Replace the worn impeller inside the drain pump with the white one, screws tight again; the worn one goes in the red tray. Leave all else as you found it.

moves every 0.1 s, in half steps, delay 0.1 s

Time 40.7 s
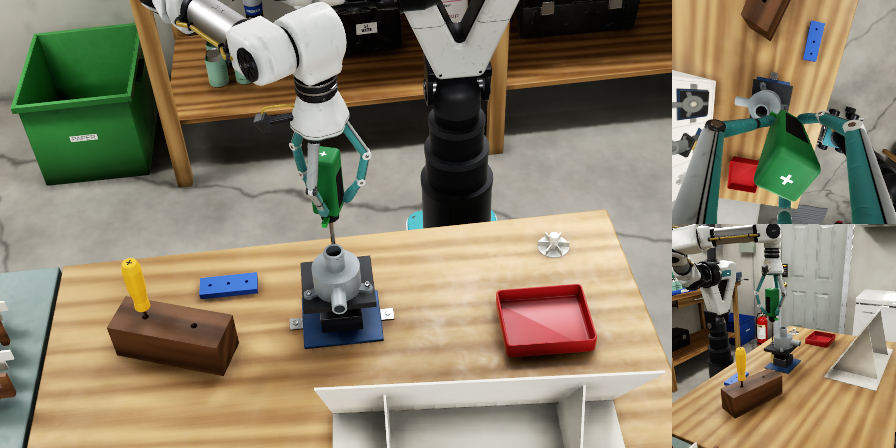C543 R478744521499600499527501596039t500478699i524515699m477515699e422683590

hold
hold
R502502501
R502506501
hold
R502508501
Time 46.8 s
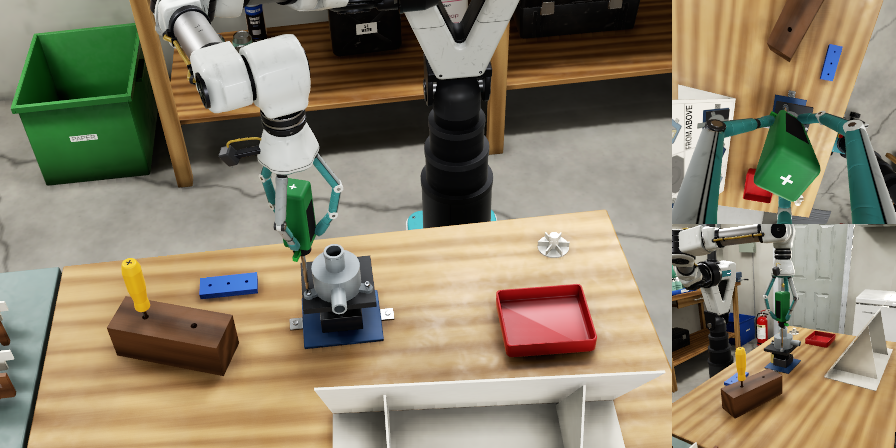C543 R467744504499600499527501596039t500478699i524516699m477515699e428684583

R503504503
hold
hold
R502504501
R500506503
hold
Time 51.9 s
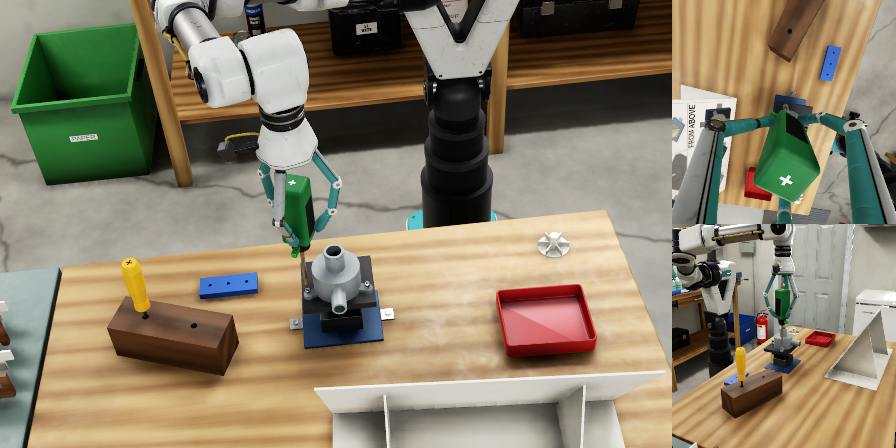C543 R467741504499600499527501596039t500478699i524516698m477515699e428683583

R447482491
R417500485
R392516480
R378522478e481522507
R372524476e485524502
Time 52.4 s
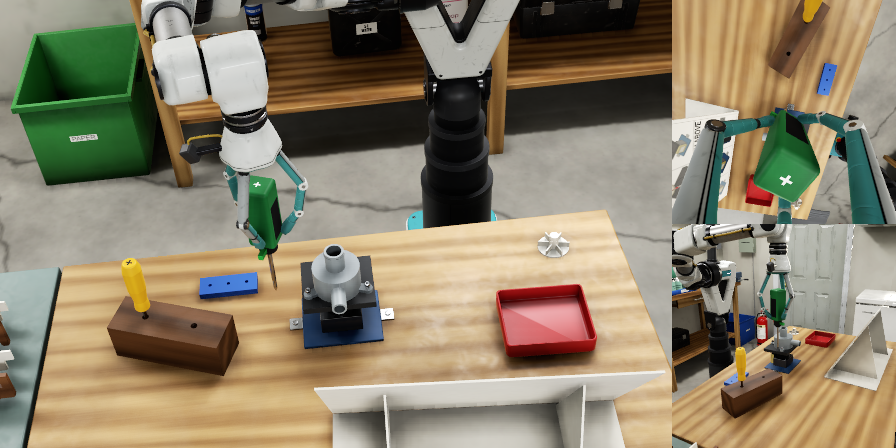C543 R453740500500600499527501596039t500478699i524516698m477515699e426684585

R374522477499498502500e490520499
R381522478
R392520480
R417514485
R440508490
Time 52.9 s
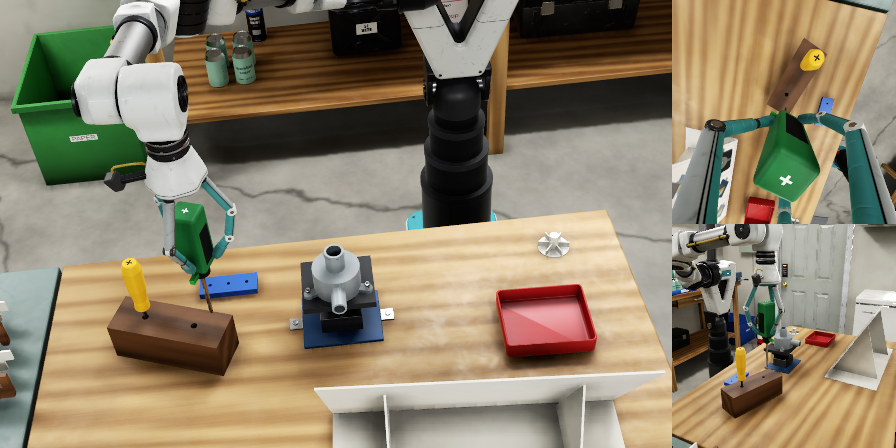C543 R427746495500600499526501597039t500478699i524516698m477515699e424688585

R469502496
R487498499
hold
R502496504
hold
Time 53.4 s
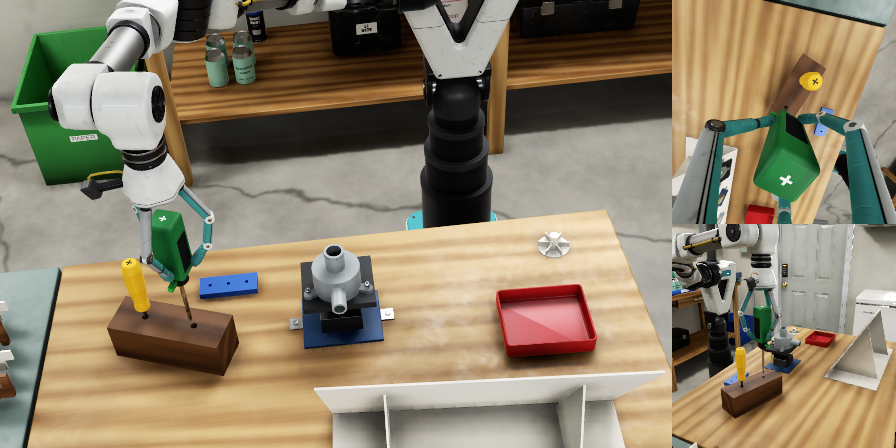C543 R421747494499600499526501597039t500478699i524516698m477515699e424690584

hold
R503506505498498499500
R505518507
R505526507
R503526505
R505526504
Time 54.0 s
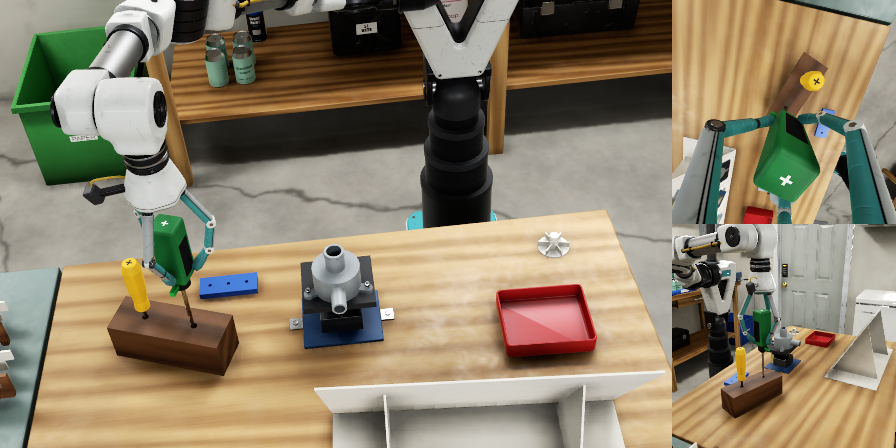C543 R421750494500600498525502597039t500478699i524516698m477515699e423691585

R503530505
R502540504
R503552503
R503554503
R503550503
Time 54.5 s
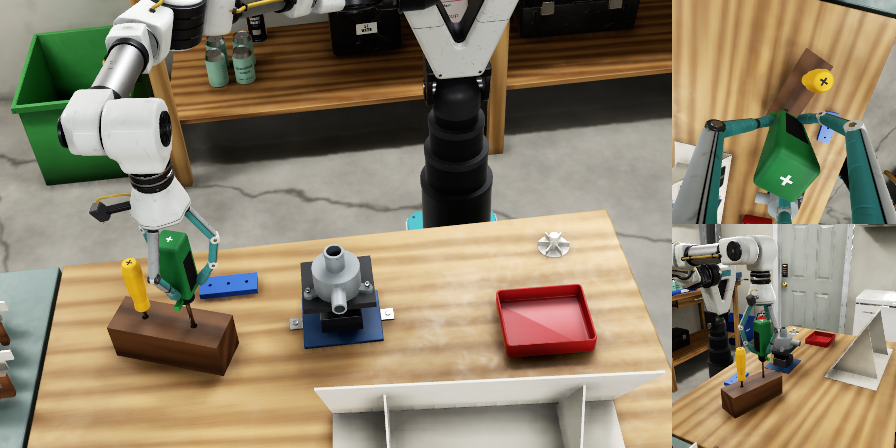C543 R421759494500600498525502597039t500478699i524516698m477515699e421694585

R502536504498500499500
R502526504
R503512503
R503504503
hold
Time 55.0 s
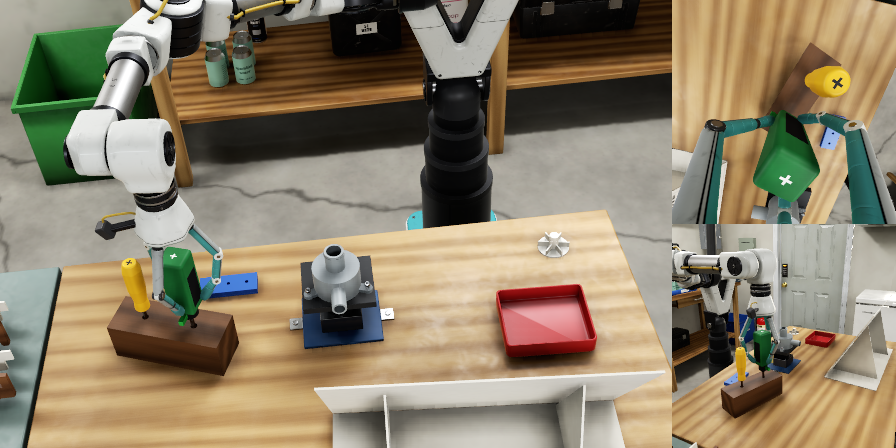C543 R421766494500600498525502597039t500478699i524516698m477515699e419698586

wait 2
Rt500510498i471489491m529488490
Rt500499500i500500501m500500501
Ri501501500m499501500
R503494503t500499500i501501500
R503478503t500499499i501501499m500501499
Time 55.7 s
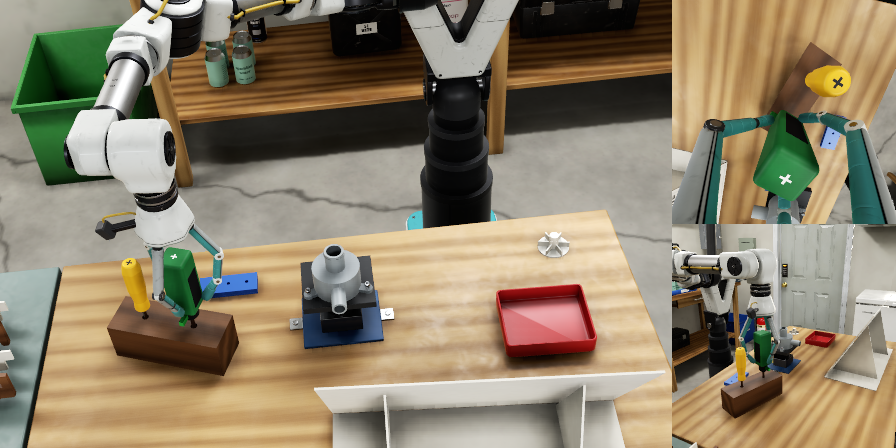C543 R421766494500600498525502597044t500476699i527517699m474516700e419698586

R503454503t500497500i501501500m499501500
R503422503500504500500t500489500i507504500m493504500
R505398504500508500500t500483501i512506500m488506500
R509382505502516501500t500481501i516507500m485508500
R519376509502524501500t500486500e537444488
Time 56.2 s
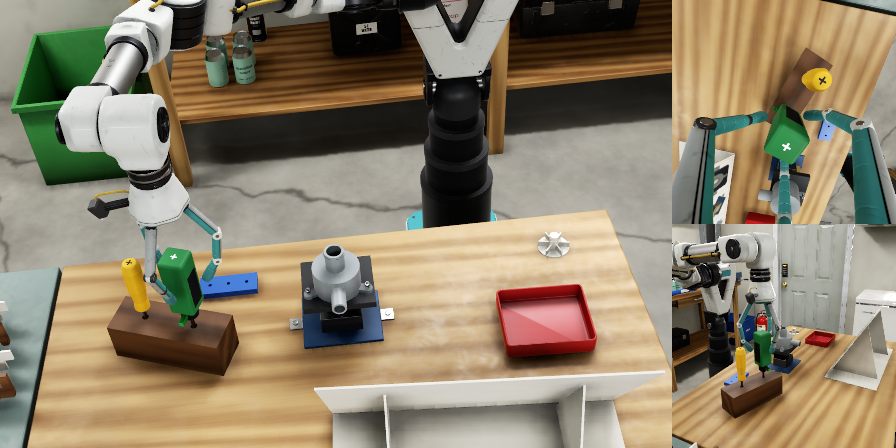C543 R421754494501600498528502596069t500461699i536522699m465521699e421694585

R549390517502534501500t500492500i505502500m495502500e531448492
R580416525502538501500i500500501
R605458532500536500500
R620496536501534498500i499499500
R626520536501530498500
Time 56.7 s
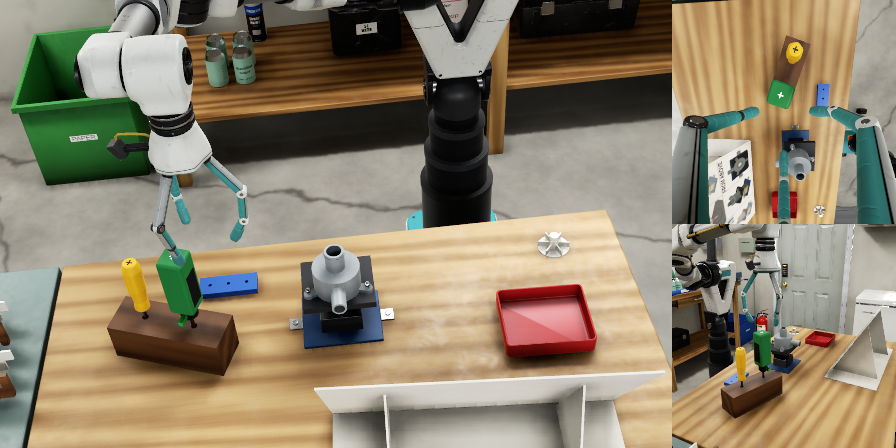C543 R434736498499600498549502587086t500450699i544525700m457524699e425684586

R627532537501528498500
R630536537501528498500e503500497
R629538539501528498500e508496494
R624544537501528498500
R618554535501528498500
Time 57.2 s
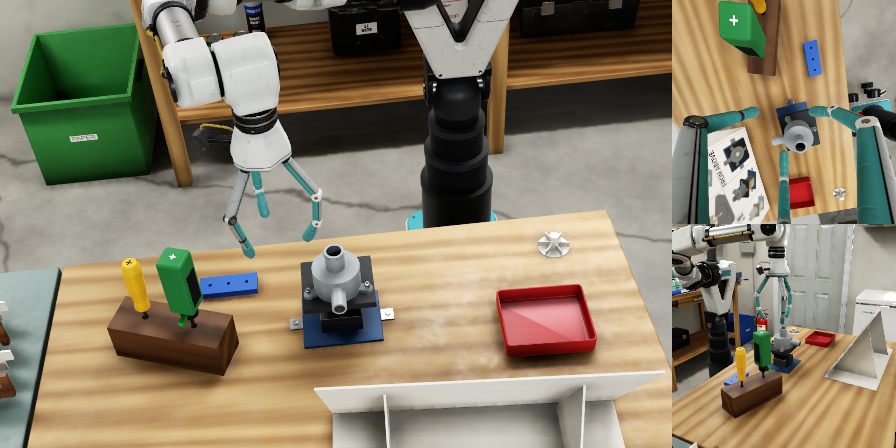C543 R460744505499600499566502575086t500450699i543525699m457524699e424684587

R602574529501530498500
R582590524501530498500
R554594518501528498500
R529588512500522497500
R513572506500514497500
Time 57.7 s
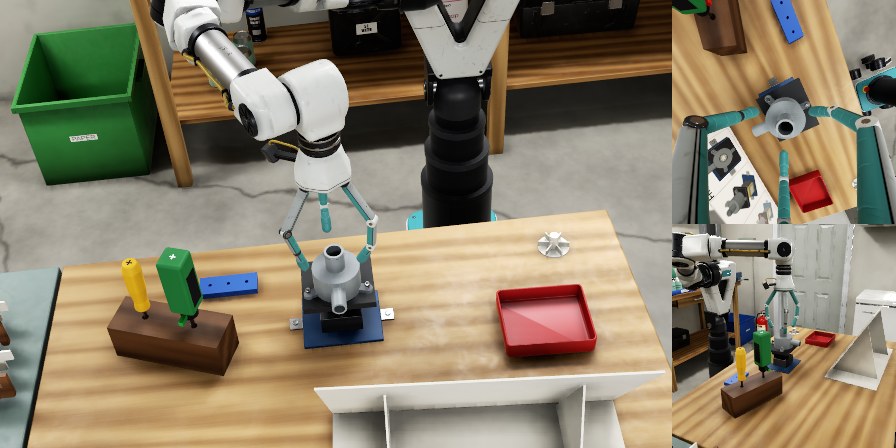C543 R478760509499600500580501560086t500450699i543525699m457524699e427686583

R505554504
R503530503
hold
hold
hold
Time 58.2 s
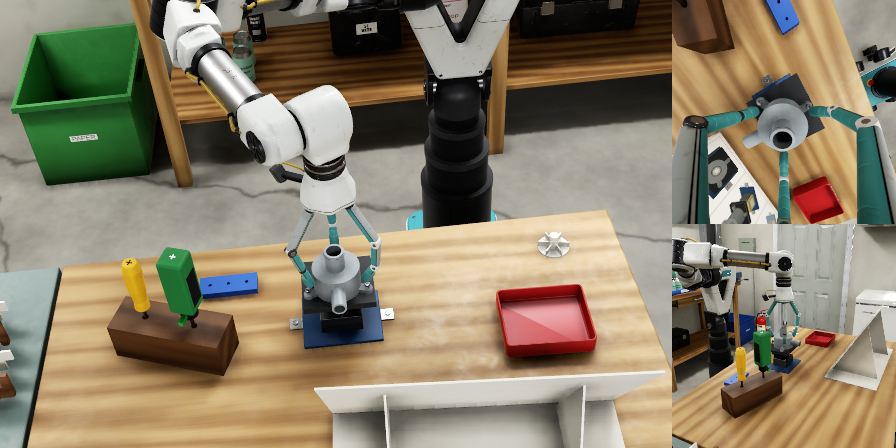C543 R479769510500600500583500556086t500450699i543525699m457524699e426690582

R500500500t500503500i497499500m503499500
R500500500500500503500t500505500i496498500m504498500
Rt500505500i496498500m504498500
R503498500t500505500i496497500m504497500
Rt500505500i496498500m504497500
Rt500505500i496498500m504497500
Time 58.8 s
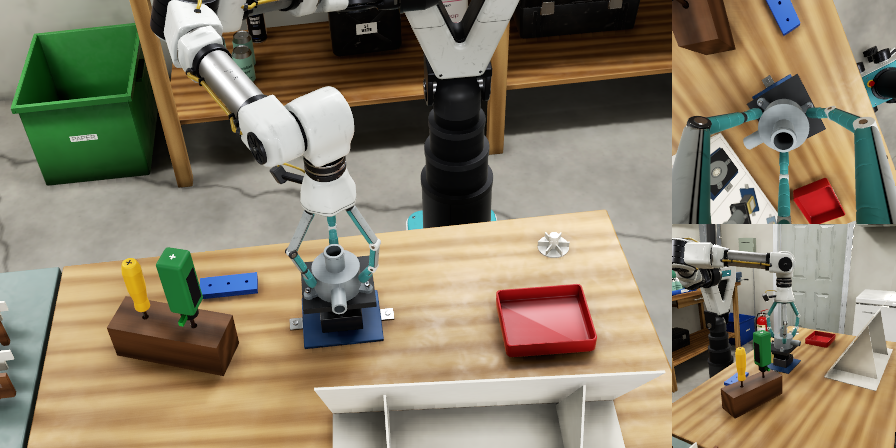C543 R479769509499600500583501556076t500456699i539522699m462522699e426690581

Rt500499500i500500501m504498500
R502494504t500507499i491494499m509495499
R502482504t500516497i480488496m519489496
R500468503t500524495i471483492m526485493
R502454501t500522495m526485493e503482505
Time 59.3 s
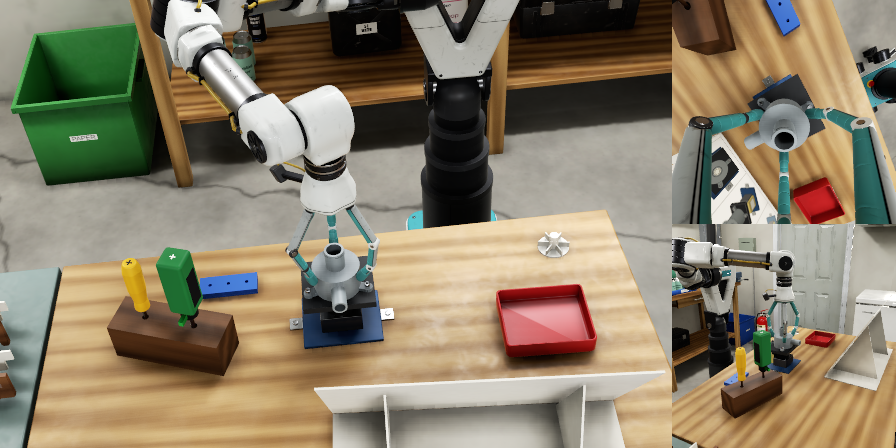C543 R479768509499600500583501556070t500459699i537522700m465520699e426690581

R503448503t500521496i473483493e506478505
R507440501m526484493
R517436496i473482493
R544454483
R576482471
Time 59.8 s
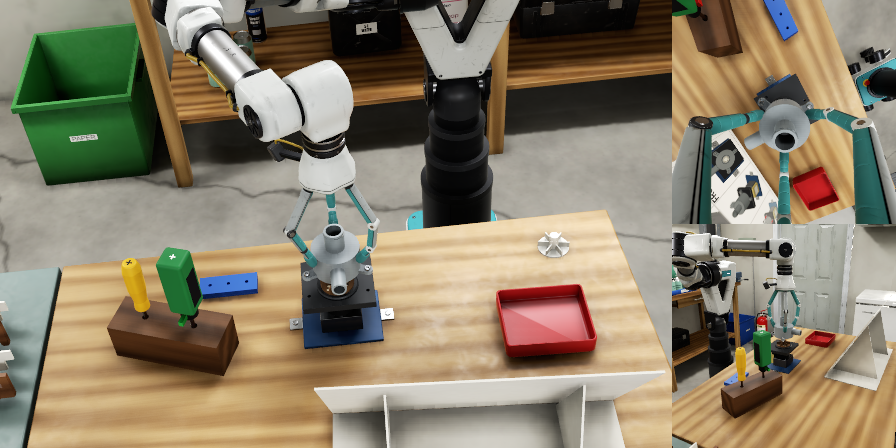C543 R480757509499600500583501556069t500460699i536522699m465520699e428686582

R601516461
R612538455
R613556456
R608568459
R593588464e569538449
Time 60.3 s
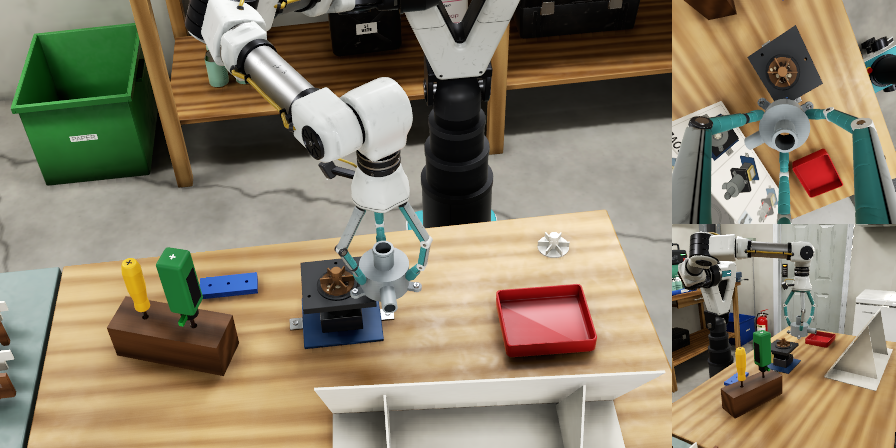C543 R500762500499600501583501556069t500460699i536522699m465520699e443686570

R575602473e557544457
R550604483
R529598491
R514576496
R506554502
